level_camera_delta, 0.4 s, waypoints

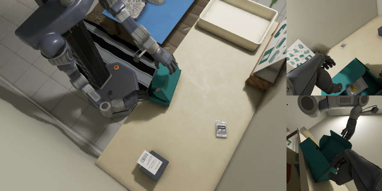R -69 1120 426, 78 61 14, 53 -76 37, 20, tips 15 28 124, 21 60 123, 4 66 125, -13 66 121, -28 69 110. L 46 943 508, 9 99 -5, -87 10 48, 61, tips 15 -9 124, 21 -84 125, 4 -85 125, -13 -85 121, -27 -87 109. Base. Camera 1194, -7 93 36, 100 7 0

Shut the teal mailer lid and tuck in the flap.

R510490490500480499502t500500500i500505502m500500500r500500500l500500500 L500500500500497500501t500500500i500500500m500500500r500500500l500500500 B500500499
